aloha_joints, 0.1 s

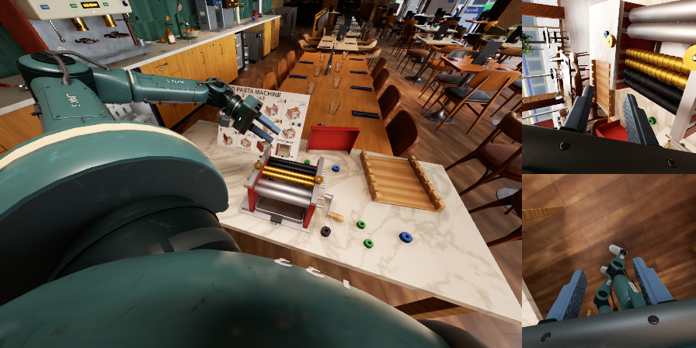R joints 76 107 -68 131 -81 95 -100, 255 -425 253, -3 0 -100, -82 -57 3, 59. L joints 33 100 -50 101 -19 54 -10, 415 379 265, 42 -76 -49, -9 51 -86, 37. Torso joints 489. Base. Head 48 46. Camera 82 60 568, 46 52 -72, 75 -66 0
[0.584, 1.744, -0.867, 1.766, -0.333, 0.937, -0.172, 0.34, 1.324, 1.865, -1.189, 2.279, -1.414, 1.663, -1.749, 0.53, 0.489, 0.000, 0.000, 0.000, 0.844, 0.805]

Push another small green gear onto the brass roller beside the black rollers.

[0.543, 1.582, -0.641, 1.872, -0.792, 0.902, 0.263, 0.36, 1.324, 1.865, -1.189, 2.279, -1.414, 1.663, -1.749, 0.53, 0.489, 0.000, 0.000, 0.000, 0.842, 0.805]
